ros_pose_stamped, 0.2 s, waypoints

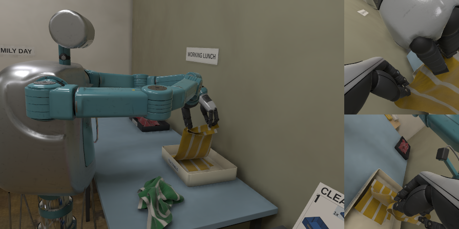R 540 109 222, 19 -1 -98, 1 100 0, 0, tips 15 37 124, 22 50 125, 4 51 125. L 648 136 223, 25 11 -96, -40 92 0, 0, tips 16 -36 125, 22 -50 125, 4 -50 125. Base. Camera 276 -994 551, 16 96 -24, 99 -15 5
right_pose: {position: {x: 0.5398, y: 0.1094, z: 0.2221}, orientation: {x: 0.003, y: 0.995, z: -0.002, w: 0.097}}
right_gripper: {position: 0.0000}
right_thumb: {thumb_x: 0.0148, thumb_y: 0.0371, thumb_z: 0.1243}
right_index: {index_x: 0.0217, index_y: 0.0496, index_z: 0.1252}
right_middle: {middle_x: 0.0041, middle_y: 0.0509, middle_z: 0.1249}
left_pose: {position: {x: 0.6476, y: 0.1356, z: 0.2231}, orientation: {x: -0.203, y: 0.969, z: 0.029, w: 0.135}}
left_gripper: {position: 0.0000}
left_thumb: {thumb_x: 0.0155, thumb_y: -0.0362, thumb_z: 0.1249}
left_index: {index_x: 0.0224, index_y: -0.0498, index_z: 0.1254}
left_middle: {middle_x: 0.0045, middle_y: -0.0497, middle_z: 0.1246}
base: {forward: 0.0000, left: 0.0000, turn_left: 0.000}

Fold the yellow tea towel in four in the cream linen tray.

right_pose: {position: {x: 0.5408, y: 0.1110, z: 0.3014}, orientation: {x: 0.003, y: 0.994, z: -0.002, w: 0.106}}
right_thumb: {thumb_x: 0.0185, thumb_y: 0.0638, thumb_z: 0.1121}
right_index: {index_x: 0.0191, index_y: 0.0329, index_z: 0.1169}
right_middle: {middle_x: 0.0048, middle_y: 0.0423, middle_z: 0.1203}
left_pose: {position: {x: 0.6483, y: 0.1369, z: 0.3030}, orientation: {x: -0.203, y: 0.968, z: 0.032, w: 0.144}}
left_thumb: {thumb_x: 0.0183, thumb_y: -0.0655, thumb_z: 0.1121}
left_index: {index_x: 0.0192, index_y: -0.0335, index_z: 0.1176}
left_middle: {middle_x: 0.0050, middle_y: -0.0421, middle_z: 0.1207}
